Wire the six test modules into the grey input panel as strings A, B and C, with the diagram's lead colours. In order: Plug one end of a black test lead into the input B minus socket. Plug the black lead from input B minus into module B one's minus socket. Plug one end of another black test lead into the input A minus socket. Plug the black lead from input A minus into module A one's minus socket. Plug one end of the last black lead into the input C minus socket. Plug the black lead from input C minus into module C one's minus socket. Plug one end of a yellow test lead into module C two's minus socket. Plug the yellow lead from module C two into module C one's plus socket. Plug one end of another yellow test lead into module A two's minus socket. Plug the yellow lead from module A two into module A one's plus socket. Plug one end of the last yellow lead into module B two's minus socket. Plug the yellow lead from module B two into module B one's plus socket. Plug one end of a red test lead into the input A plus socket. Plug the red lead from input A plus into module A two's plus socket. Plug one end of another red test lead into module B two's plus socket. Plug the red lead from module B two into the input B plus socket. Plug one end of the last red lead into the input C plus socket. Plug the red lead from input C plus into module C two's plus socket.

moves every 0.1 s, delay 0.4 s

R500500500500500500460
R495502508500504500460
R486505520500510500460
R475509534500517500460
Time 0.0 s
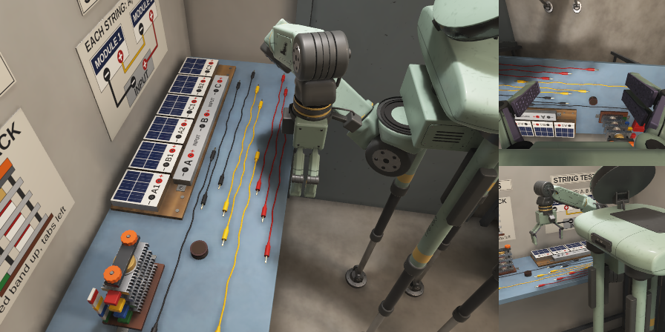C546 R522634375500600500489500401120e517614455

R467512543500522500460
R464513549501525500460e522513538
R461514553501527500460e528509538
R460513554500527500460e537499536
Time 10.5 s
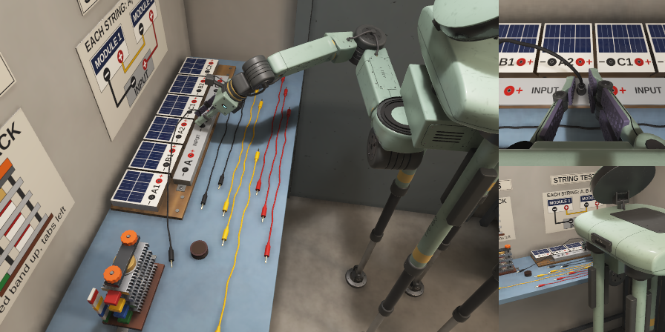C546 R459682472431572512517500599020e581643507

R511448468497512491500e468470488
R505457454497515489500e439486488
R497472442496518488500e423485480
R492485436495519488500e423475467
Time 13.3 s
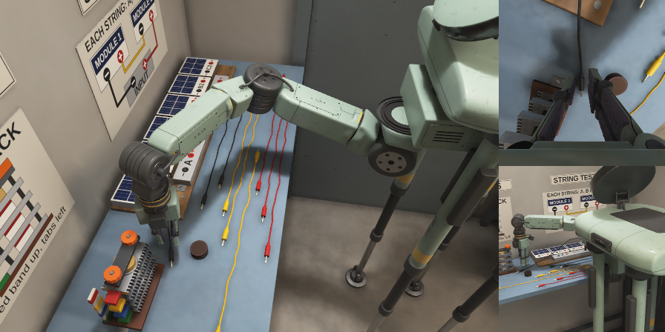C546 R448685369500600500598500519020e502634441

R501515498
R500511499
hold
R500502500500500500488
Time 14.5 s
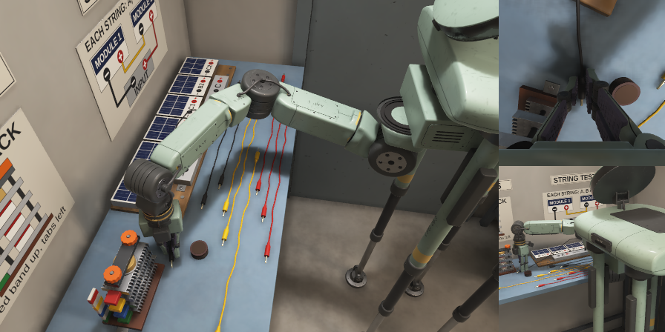C546 R449694367500600500598500519011e500638441

R493437526512479505500
R491442535515477507500
R489455545517475509500
R487466554518474512500e521481529
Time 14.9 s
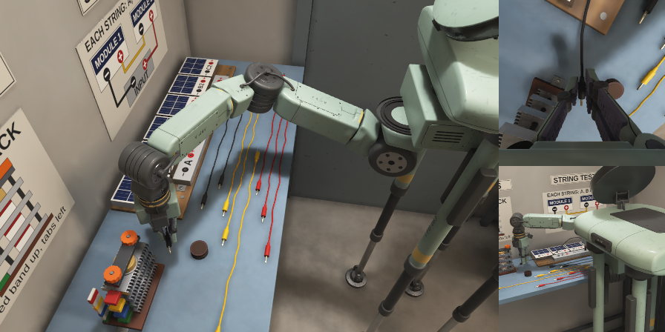C546 R447677372496600508594501535011e503629439

R485480560517474514500e520497545
R483491562516475516500e520511556
R483499563515475518500e525520564
R483505563513475519500e530534570
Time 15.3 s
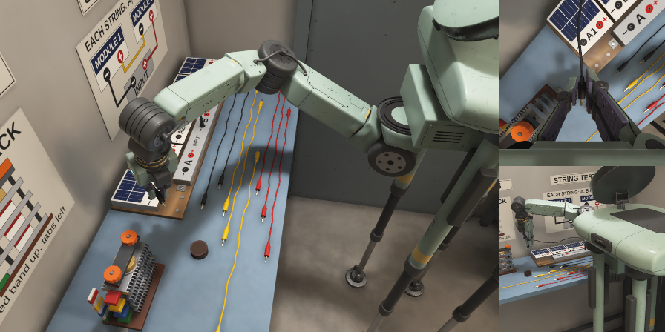C546 R443658386481595524579500562011e508619440

R484516559511475520500e537542570
R486527550508477519500
R490535536506481516500
R495537522504486512500
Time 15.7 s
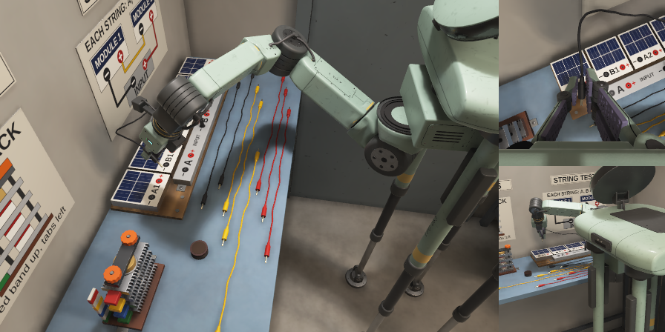C546 R436655412449581530551500586011e517621462

R498533509502491508500
R499526503501495504500
R500515501500497501500
hold
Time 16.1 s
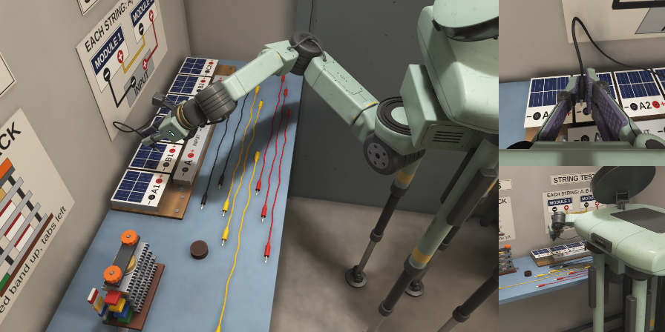C546 R431668431422561517521500598011e534641490

hold
hold
R503504500
R507508500
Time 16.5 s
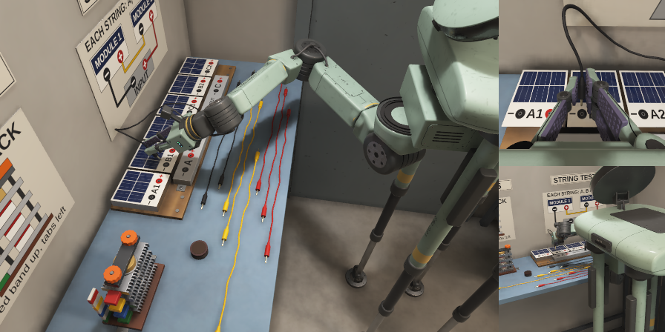C546 R431675432419557513516500599011e537646493

R507510500
R504509500
R502507499
R501506499
R501505500
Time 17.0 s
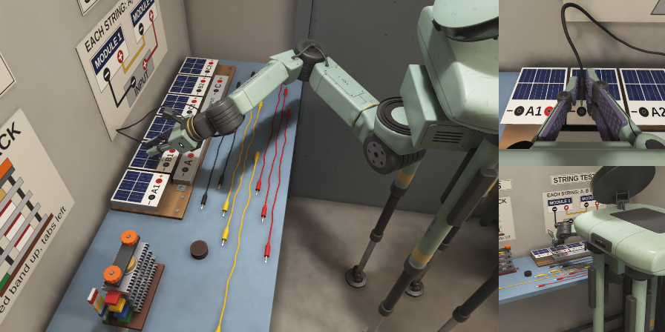C546 R432676432419558513516500599011e538647494

R500505500
R501503500500501499500
R502502500499501497500
R504501499499500494500
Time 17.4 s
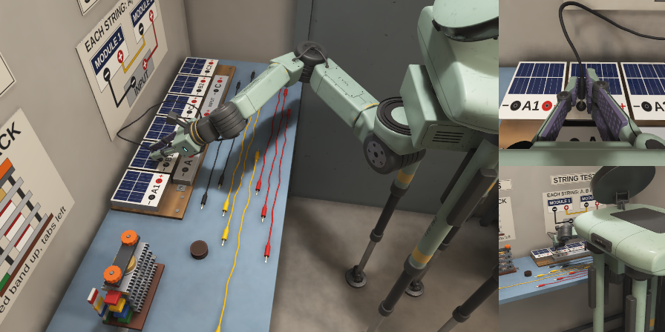C546 R433679431419558513516500599011e538649495

R506500499499500493500
R506500499499500493500
R505500499498500493490
R506501499498500493500
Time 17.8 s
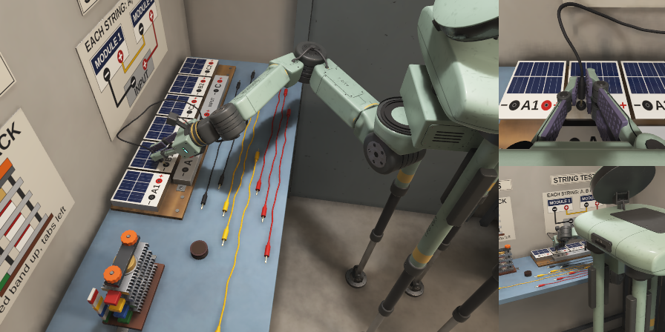C546 R433680431420559514517500599011e538649494

R506501498499500493500
R506501499499500494500
R505502499499500495500
R503502499499500496500
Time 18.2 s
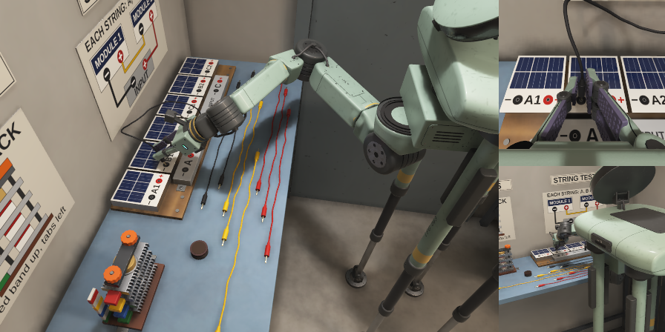C546 R435679431425565513517500599011e537647494

hold
hold
hold
R501505500
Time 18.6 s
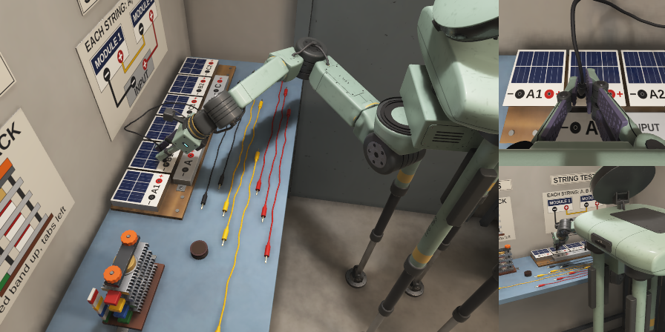C546 R437679431430570512517500599011e537645493

R501510500
R501514500
R501516500
R500516500
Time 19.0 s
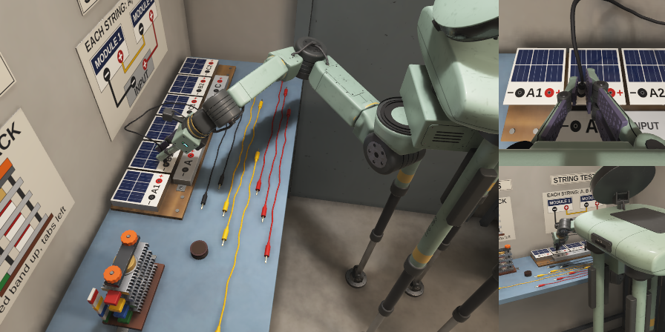C546 R437679431431572512517500599011e537645493

R500517500
hold
hold
R500509501
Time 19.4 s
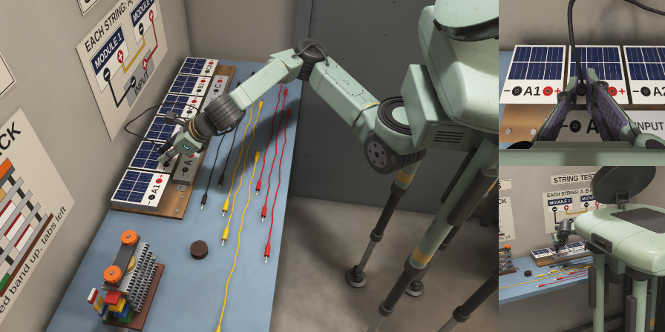C546 R438682431430571512516500599011e537646493

R500505501
R500502501
R500500500
hold
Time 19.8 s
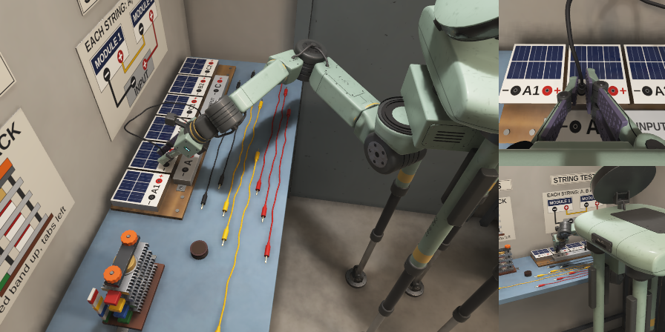C546 R438682431430570512517500599011e537647493

hold
R500500501500500500510
R500500501500500500509
hold
